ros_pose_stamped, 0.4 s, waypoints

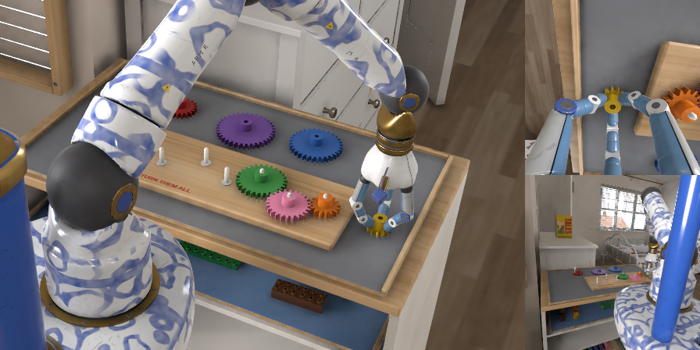R 484 -273 33, 0 1 -100, 39 92 0, 19, tips 0 -18 146, 16 9 146, -15 8 146. Base. Camera -632 -518 963, 74 30 -61, 42 -91 5
pose: {position: {x: 0.4839, y: -0.2730, z: 0.0332}, orientation: {x: -0.198, y: -0.980, z: -0.003, w: 0.001}}
gripper: {position: 0.0190}
thumb: {thumb_x: 0.0000, thumb_y: -0.0176, thumb_z: 0.1458}
index: {index_x: 0.0157, index_y: 0.0088, index_z: 0.1460}
middle: {middle_x: -0.0147, middle_y: 0.0083, middle_z: 0.1458}
base: {forward: 0.0000, left: 0.0000, turn_left: 0.000}

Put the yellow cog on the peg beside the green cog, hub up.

pose: {position: {x: 0.4829, y: -0.2596, z: 0.0686}, orientation: {x: -0.198, y: -0.980, z: -0.002, w: 0.001}}
gripper: {position: 0.0033}
thumb: {thumb_x: 0.0000, thumb_y: -0.0094, thumb_z: 0.1417}
index: {index_x: 0.0044, index_y: 0.0027, index_z: 0.1400}
middle: {middle_x: -0.0046, middle_y: 0.0032, middle_z: 0.1408}
